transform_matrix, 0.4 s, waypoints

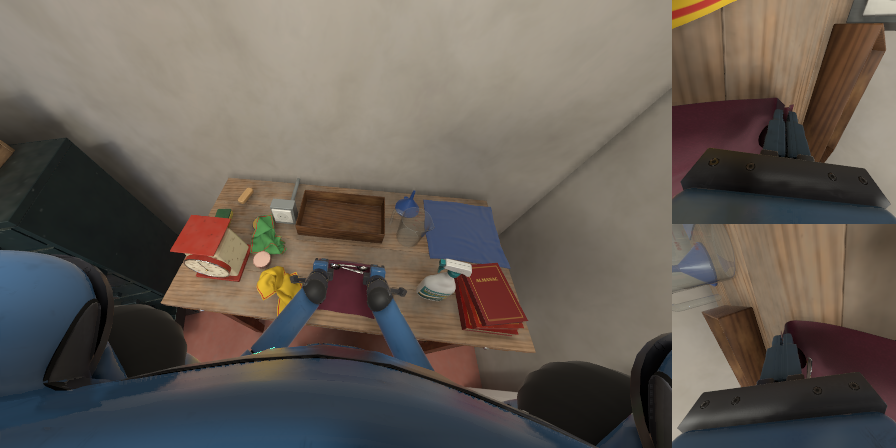R 460 -100 42, 73 0 -68, -68 1 -73, 2. L 461 98 42, 73 0 -68, 68 0 73, 7. Base. Camera 100 8 870, 55 7 -83, 12 -99 0
right matrix: -0.005 -0.681 0.732 0.460 -1.000 0.007 0.000 -0.100 -0.005 -0.732 -0.681 0.042; gripper: 0.002
left matrix: 0.001 0.680 0.733 0.461 1.000 -0.002 0.000 0.098 0.002 0.733 -0.680 0.042; gripper: 0.007
base: 0.000 0.000 0.000

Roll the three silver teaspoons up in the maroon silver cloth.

right matrix: -0.004 -0.518 0.855 0.446 -1.000 0.006 -0.001 -0.100 -0.005 -0.855 -0.519 0.035; gripper: 0.005
left matrix: 0.002 0.522 0.853 0.447 1.000 -0.001 -0.002 0.099 0.000 0.853 -0.522 0.035; gripper: 0.005
base: 0.000 0.000 0.001
